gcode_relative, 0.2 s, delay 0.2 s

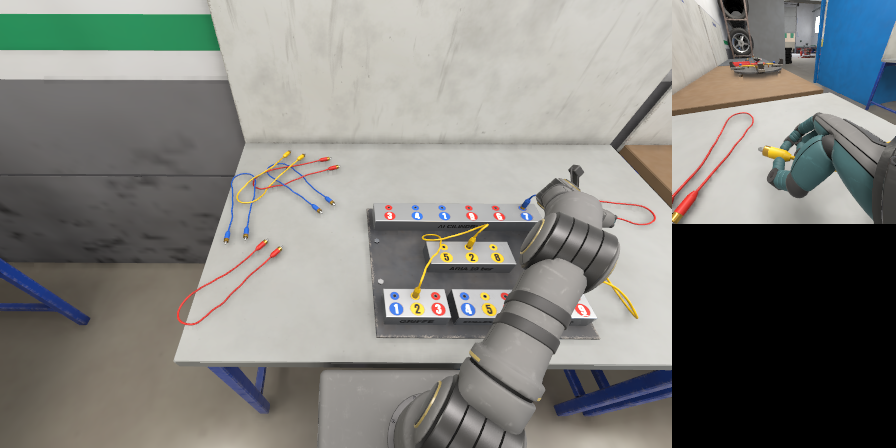R 528 -486 70, 57 -45 -69, -61 -79 0, 4, tips 15 26 90, 16 47 92, 5 38 53. Base. Head 0 50. Camera 17 158 651, 64 0 -77, 0 -100 0

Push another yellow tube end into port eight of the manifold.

G91 G1 X-6.5 Y20.2 Z37.7 A5.4 B9.3 C6.4 S0.0
M100 (thumb) 0.8 1.5 -0.7
M100 (index) 0.6 -1.6 -0.9
M100 (middle) 0.0 0.0 -0.9
